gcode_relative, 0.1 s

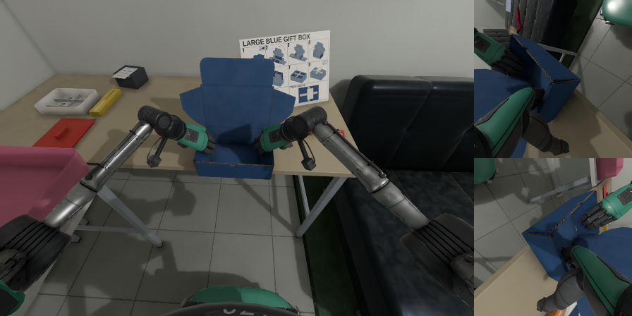R 578 -99 853, 55 -27 -79, -1 95 -32, 85, tips 15 -2 125, 20 99 125, 4 96 125, -12 97 121, -27 94 107. L 566 184 853, 54 27 -80, -1 95 31, 87, tips 15 2 125, 21 -102 124, 4 -97 125, -13 -96 121, -28 -97 106. Base. Head 3 45. Camera 118 6 1332, 65 4 -76, 6 -100 0

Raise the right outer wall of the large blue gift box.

T1 G91 G1 X-0.3 Y-3.6 Z-1.2 A0.0 B0.0 C0.0 S74.8
T2 G91 G1 X-0.1 Y4.0 Z-0.3 A0.3 B-0.1 C0.0 S76.4
T2 M100 (index) -0.1 1.7 0.9
